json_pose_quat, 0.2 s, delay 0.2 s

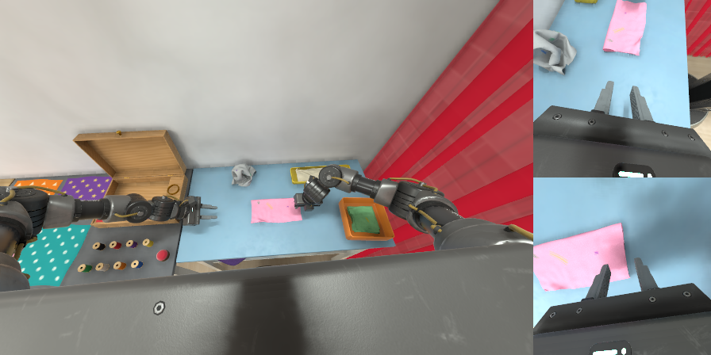R 448 -201 60, 14 7 -99, -3 -100 -7, 43. L 431 197 105, 14 -71 -69, -98 1 -21, 30. Base. Head -5 57. Camera 120 -6 838, 54 -5 -84, -9 -100 0
{"right": {"position": [0.448, -0.201, 0.060], "rotation": [0.035, -0.997, 0.019, -0.071], "gripper": 0.043}, "left": {"position": [0.431, 0.197, 0.105], "rotation": [0.206, 0.618, -0.679, 0.339], "gripper": 0.030}, "base": [0.000, 0.000, 0.000], "head": [-0.086, 0.995]}

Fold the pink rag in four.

{"right": {"position": [0.452, -0.198, 0.042], "rotation": [0.035, -0.997, 0.025, -0.058]}, "left": {"position": [0.431, 0.197, 0.106]}, "head": [-0.083, 0.996]}
